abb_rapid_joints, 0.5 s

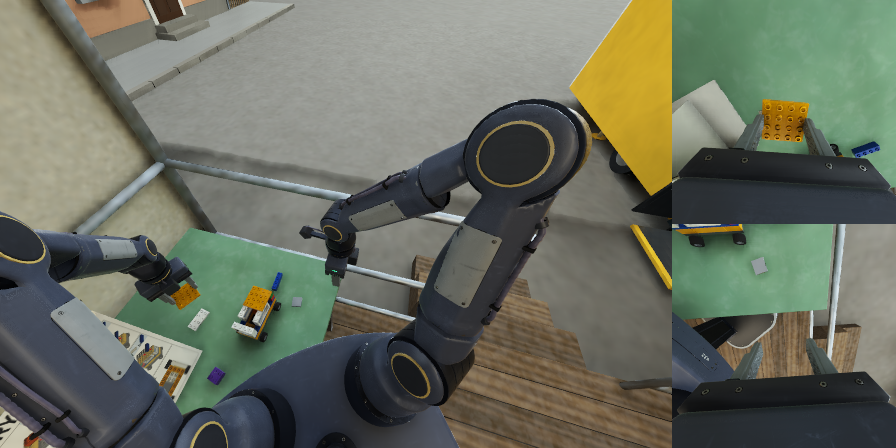R joints -15 21 3 128 -30 42 -13, 331 -139 201, 0 0 -100, 82 -57 0, 62. L joints -3 39 -23 102 -10 36 19, 459 308 124, 1 1 -100, 44 -90 0, 57. Torso joints 538. Base. Camera 44 -25 805, 58 -21 -79, -34 -94 0
T_ROB_R: MoveAbsJ [-14.9,20.5,2.7,127.9,-30.5,42.0,-13.4], vmax, fine, tool0;
T_ROB_R: g_MoveTo 61.7;
T_ROB_L: MoveAbsJ [-2.8,38.9,-22.7,102.1,-9.7,35.8,19.3], vmax, fine, tool0;
T_ROB_L: g_MoveTo 56.7;
Set_torso [537.7];
Set_base [0.0,0.0,0.0];

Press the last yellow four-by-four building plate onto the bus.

T_ROB_L: MoveAbsJ [-17.0,30.1,-16.3,124.2,-24.7,29.9,5.8], vmax, fine, tool0;
T_ROB_L: g_MoveTo 46.7;
